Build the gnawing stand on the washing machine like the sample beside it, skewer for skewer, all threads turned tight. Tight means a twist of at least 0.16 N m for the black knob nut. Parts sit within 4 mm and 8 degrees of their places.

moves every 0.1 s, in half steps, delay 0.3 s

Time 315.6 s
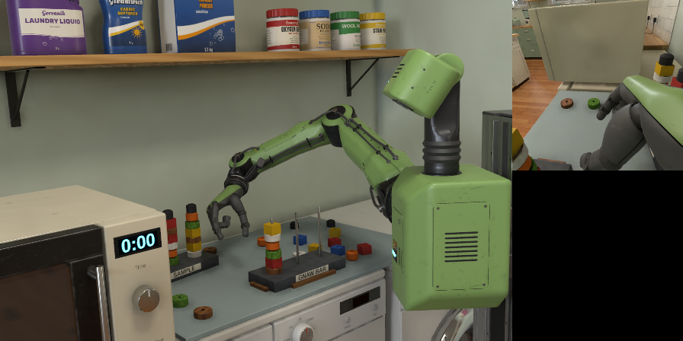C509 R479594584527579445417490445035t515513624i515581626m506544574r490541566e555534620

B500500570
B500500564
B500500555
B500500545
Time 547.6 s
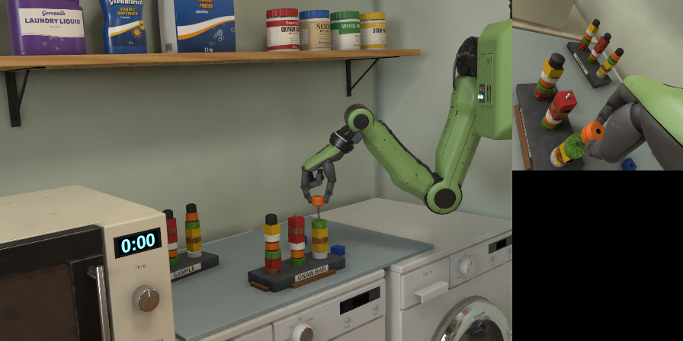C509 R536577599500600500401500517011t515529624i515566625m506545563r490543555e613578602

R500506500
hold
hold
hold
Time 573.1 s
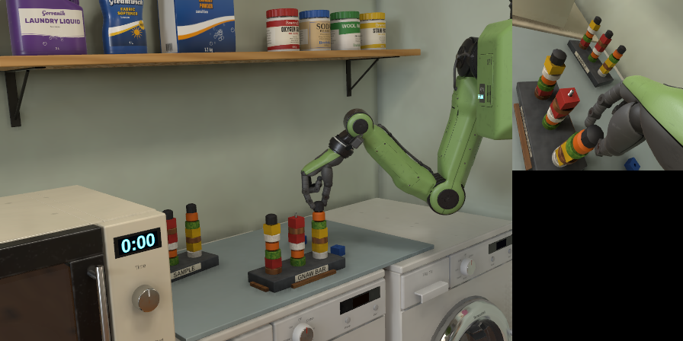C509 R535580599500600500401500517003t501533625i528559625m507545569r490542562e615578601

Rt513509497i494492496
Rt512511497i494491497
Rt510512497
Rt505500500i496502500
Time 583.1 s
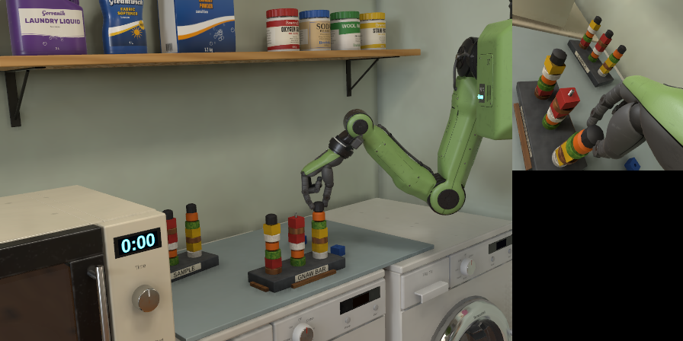C509 R535580599500600500401500517008t504530625i525561626m507545569r490542562e615578601

Rt505500500i497501500
Rt503498500i498504500
Rt502496500i500505500
Rt499498500i503504500
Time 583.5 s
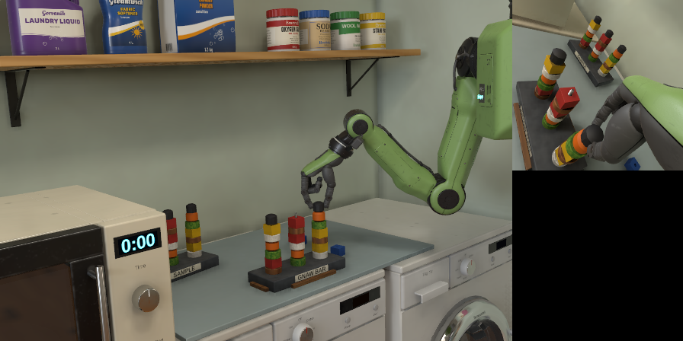C509 R535580599500600500401500517012t510527625i518563625m507545569r490542562e615578601

Rt492500500i509501500
Rt486505500i513496500
Rt486508500i514493500
Rt492509499i508492499
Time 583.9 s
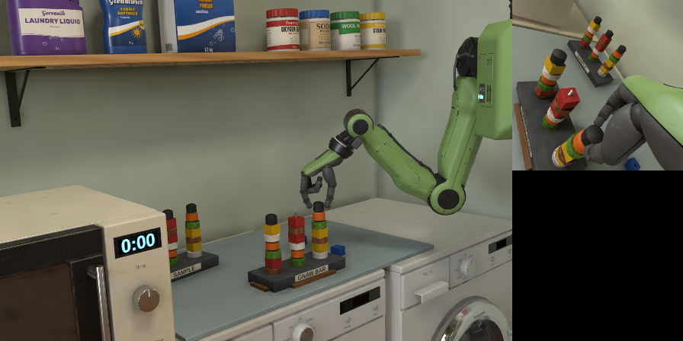C509 R535580599500600500401500517018t514523625i516568626m507545569r490542562e615578601

Rt501510499i500491498
Rt507511499i494489498
Rt509511499i493489497
Rt510507500i495492498
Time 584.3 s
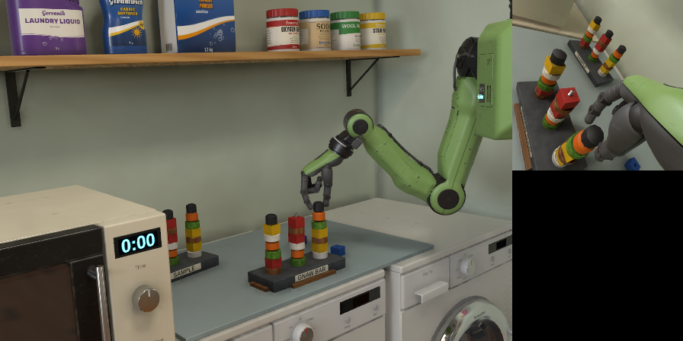C509 R535580599500600500401500517011t499528625i530564626m507545569r490542562e615578601

Rt510506499i495493497
Rt512506499i495493497
Rt512507499i494493497
Rt512507498i493493497
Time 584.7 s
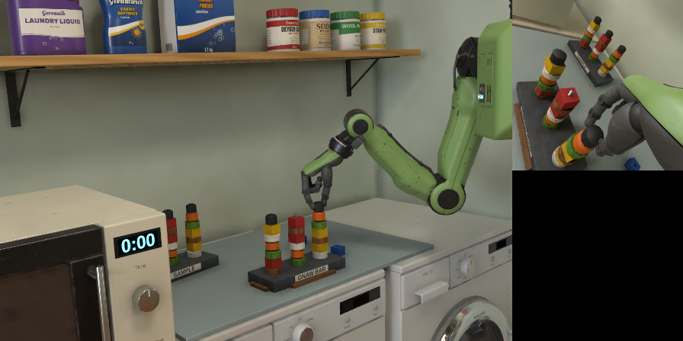C509 R535580599500600500401500517003t500534624i528559625m507545569r490542562e615578601

Rt513509498
Rt512510497i494491497
Rt512511497
Ri497490497
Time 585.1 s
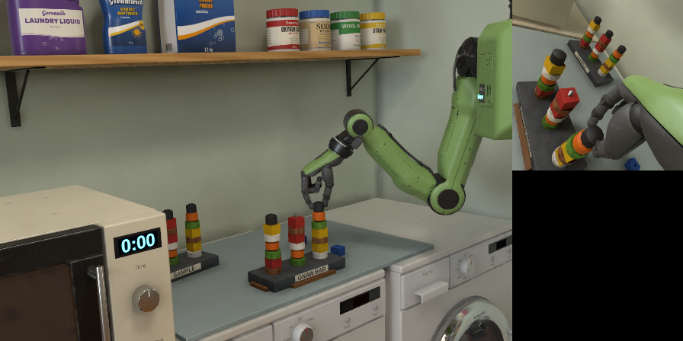C509 R535580599500600500401500517008t504530625i523562626m507545569r490542562e615578601

Rt505499500i498503500
Rt502497500i499506500
Rt500497499i501505500
Rt494499500i506502500
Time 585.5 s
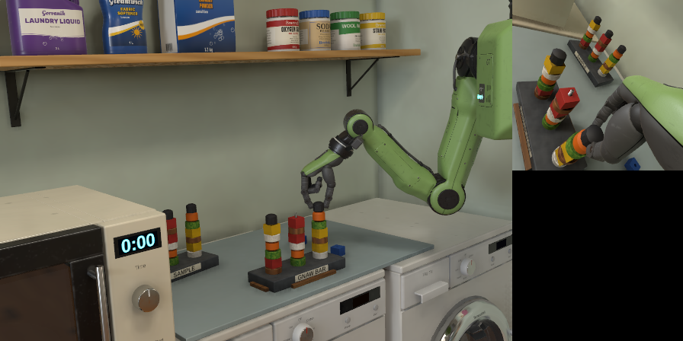C509 R535580599500600500401500517013t512526625i516563626m507545569r490542562e615579601

Rt488503500i512498500
Rt485507500i514494500
Rt489509499i510492499
Rt497509499i503491499
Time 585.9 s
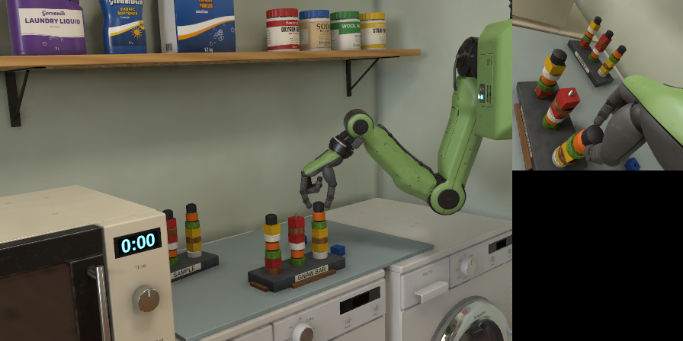C509 R535580599500600500401500517018t513523625i517569626m507545569r490542562e615578601

Rt505511499i496490498
Rt509511499i494489497
Rt511507500i495492498
Ri495493498
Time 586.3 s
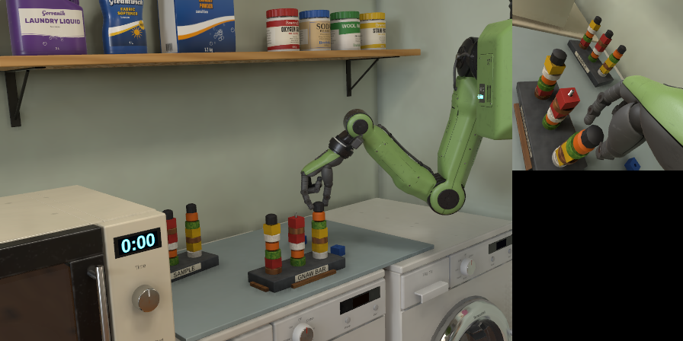C509 R535580599500600500401500517008t498530624i531562625m507545569r490542562e615578601

Rt511506499
Rt511507499i494493497
Rt512508498i494493496
Rt512509497i493493496
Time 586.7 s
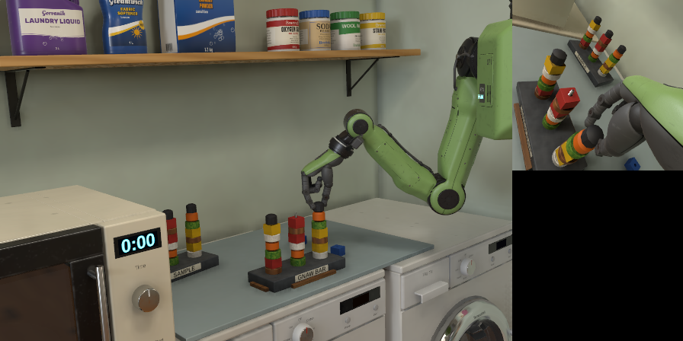C509 R535580599500600500401500517004t501533625i528559625m507545569r490542562e615578601

Rt512510497i493492497
Rt512511497
Ri497490497
Rt504500500i497502500
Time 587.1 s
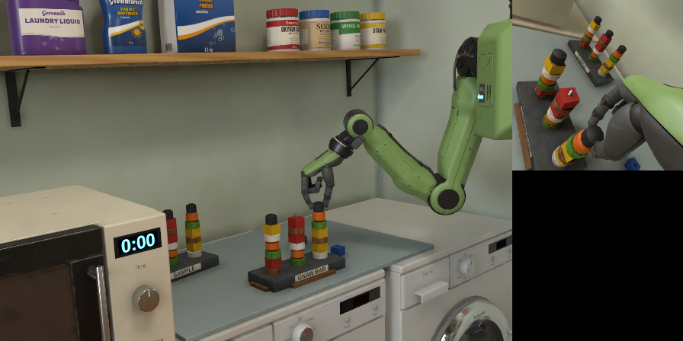C509 R535580599500600500401500517010t506529625i523562625m507545569r490542562e615578601

Rt503497500i499505500
Rt502496500i500505500
Rt498498500i504503500
Rt490501499i509499500
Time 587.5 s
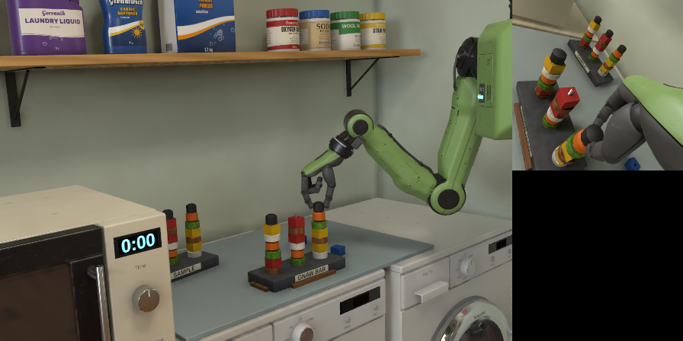C509 R535580599500600500401500517013t513527625i516564625m507545569r490542562e615579601

Rt485506500i514495500
Rt486508500i513493500
Rt494509500i507492500
Rt503510499i499491498
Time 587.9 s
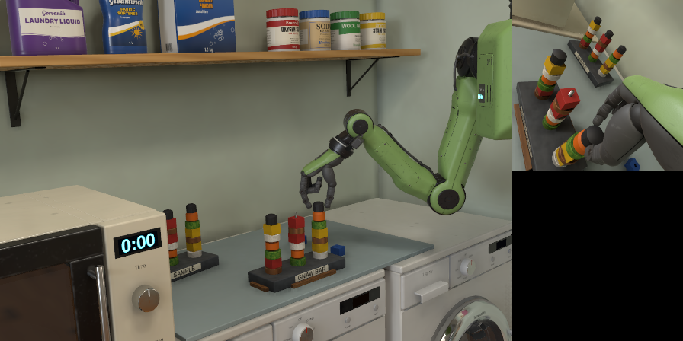C509 R535580599500600500401500517018t511523625i519568625m507545569r490542562e615578601

Rt509512499i494488497
Rt511508500i494491498
hold
Rt510506499i494493497
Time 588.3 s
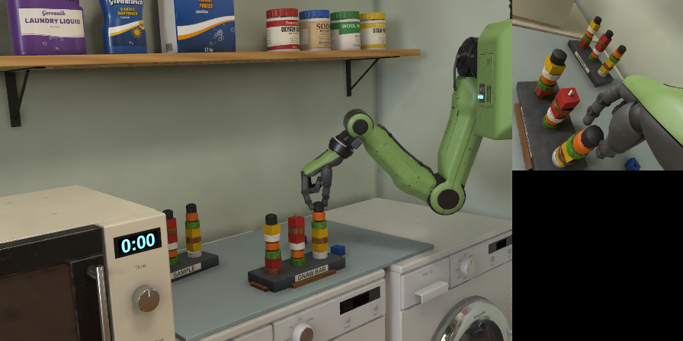C509 R535580599500600500401500517004t499533625i531559625m507545569r490542562e615578601

Rt511507498i494493496
Rt511507498i493493496
Rt512508498i493493497
Rt512509497i493492497
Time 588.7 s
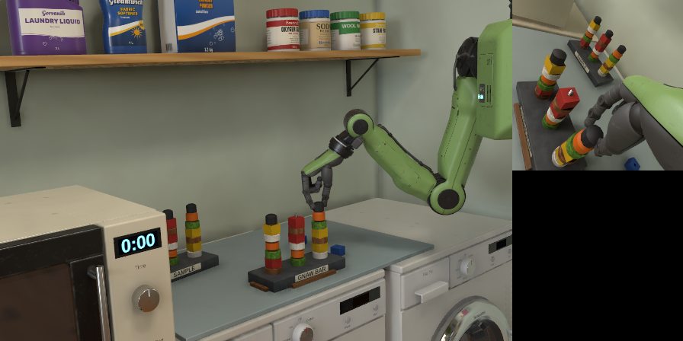C509 R535580599500600500401500517004t501533625i529558626m507545569r490542562e615578601

Rt512511497i495492497
Ri496491497
Rt505500500i497502500
Rt503498500i498504500
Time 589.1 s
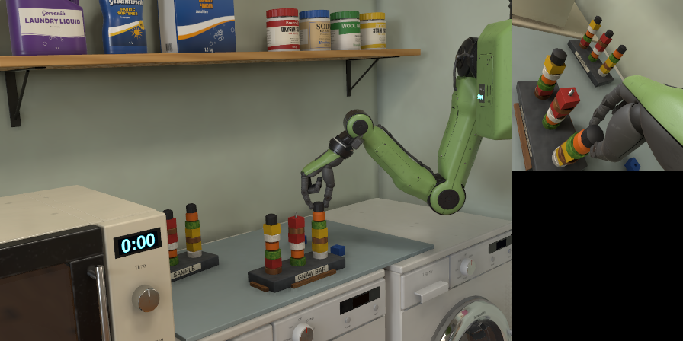C509 R535580599500600500401500517011t507528625i520562625m507545569r490542562e615578601

Rt502496499i499506500
Rt500497500i502504500
Rt493500500i507501500
Rt487504500i513496500
